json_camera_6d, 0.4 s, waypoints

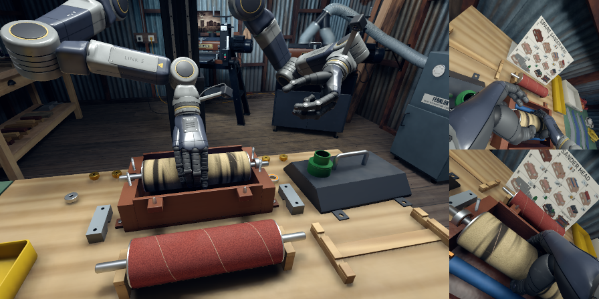R -62 54 576, 0 87 49, 21 48 -85, 70, tips 15 7 125, 21 96 127, 4 89 125, -12 91 121, -27 93 108. L 156 -114 528, -96 27 -5, -26 -83 50, 46, tips 15 -16 124, 24 -77 126, 6 -77 126, -10 -40 66, -22 -39 59. Base. Camera 397, 0 -88 -48
{"right": {"position": [-0.062, 0.054, 0.576], "rotation": [0.977, -0.101, 0.187, 0.213, 0.478, -0.852], "gripper": 0.070, "thumb": [0.015, 0.007, 0.125], "index": [0.021, 0.096, 0.127], "middle": [0.004, 0.089, 0.125], "ring": [-0.012, 0.091, 0.121], "little": [-0.027, 0.093, 0.108]}, "left": {"position": [0.156, -0.114, 0.528], "rotation": [-0.089, -0.493, -0.865, -0.259, -0.828, 0.498], "gripper": 0.046, "thumb": [0.015, -0.016, 0.124], "index": [0.024, -0.077, 0.126], "middle": [0.006, -0.077, 0.126], "ring": [-0.010, -0.040, 0.066], "little": [-0.022, -0.039, 0.059]}, "base": [0.000, 0.000, 0.000]}

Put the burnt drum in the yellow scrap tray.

{"right": {"position": [-0.062, 0.031, 0.564], "rotation": [0.976, -0.091, 0.197, 0.216, 0.474, -0.853], "gripper": 0.055, "thumb": [0.019, 0.059, 0.109], "index": [0.020, 0.071, 0.129], "middle": [0.004, 0.070, 0.122], "ring": [-0.012, 0.083, 0.121], "little": [-0.027, 0.091, 0.109]}, "left": {"position": [0.156, -0.114, 0.527], "rotation": [-0.089, -0.493, -0.866, -0.259, -0.828, 0.498], "gripper": 0.046, "thumb": [0.015, -0.016, 0.124], "index": [0.024, -0.077, 0.126], "middle": [0.006, -0.077, 0.126], "ring": [-0.010, -0.040, 0.066], "little": [-0.022, -0.039, 0.059]}, "base": [0.000, 0.000, 0.000]}
